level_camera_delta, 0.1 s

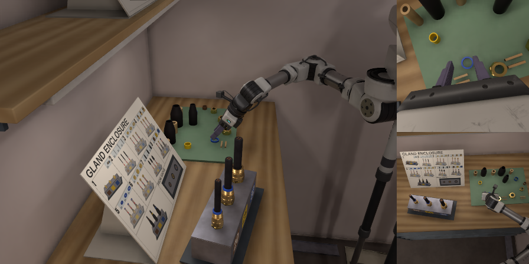R 60 658 1158, -55 82 16, 30 1 95, 46. Base. Camera 708, -1 49 87, 100 1 0

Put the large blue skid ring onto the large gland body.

R496504508500500500500 B500500500
